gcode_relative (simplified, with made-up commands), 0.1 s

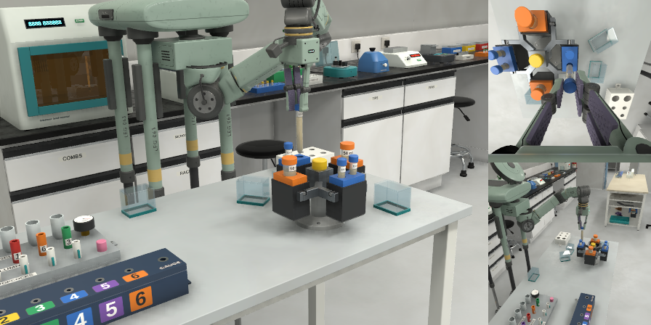R 691 -31 1061, 0 0 -100, -100 0 0, 18. Base. Camera 1645 -842 1302, -79 54 -29, 57 82 -4

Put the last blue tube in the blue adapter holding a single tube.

G91 G1 X0.9 Y-0.4 Z-5.0 A0.0 B0.0 C0.0 S7.8
